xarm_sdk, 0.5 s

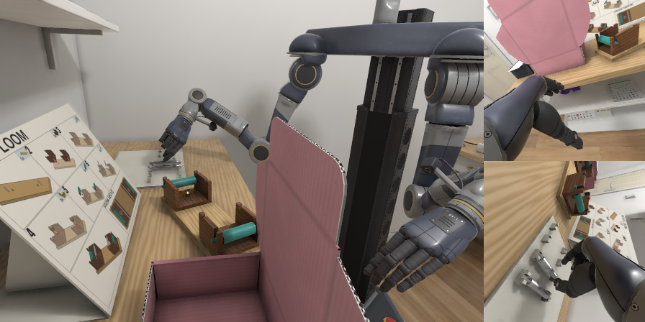R 458 -477 59, 53 -32 -78, 51 86 0, 18, tips 15 24 124, 16 70 126, 6 44 74, -10 40 66, -21 39 60. L 442 257 48, 18 -31 -93, -95 20 -25, 96, tips 15 12 123, 21 -106 124, 4 -106 125, -13 -107 122, -28 -104 102. Base. Camera 926 368 391, -66 -67 -34, -72 69 3
right.set_servo_cartesian([457.8, -476.9, 59.2, 179.8, 38.3, 148.9])
right.set_gripper_position(156)
right.move_thumb(14.9, 24.1, 124.2)
right.move_index(15.6, 69.6, 125.5)
right.move_middle(6.1, 43.8, 74.0)
right.move_ring(-9.8, 40.3, 66.0)
right.move_little(-21.1, 39.0, 59.8)
left.set_servo_cartesian([441.9, 257.2, 47.9, -165.0, -14.9, -106.0])
left.set_gripper_position(850)
left.move_thumb(15.0, 12.0, 123.1)
left.move_index(21.1, -105.6, 124.2)
left.move_middle(4.0, -106.2, 125.3)
left.move_ring(-12.6, -106.9, 121.5)
left.move_little(-28.1, -104.4, 102.2)
base.move(0.0, 0.0, 0.0)

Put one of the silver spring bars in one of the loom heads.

right.set_servo_cartesian([459.1, -475.2, 33.5, 179.8, 37.7, 148.9])
right.set_gripper_position(0)
right.move_thumb(16.0, 38.8, 121.8)
right.move_index(16.4, 54.5, 122.1)
right.move_middle(6.2, 43.7, 71.6)
right.move_ring(-10.0, 40.2, 63.6)
right.move_little(-21.3, 39.1, 57.1)
left.set_servo_cartesian([441.9, 257.0, 47.9, -165.0, -15.0, -106.0])
base.move(0.1, -0.1, 0.0)
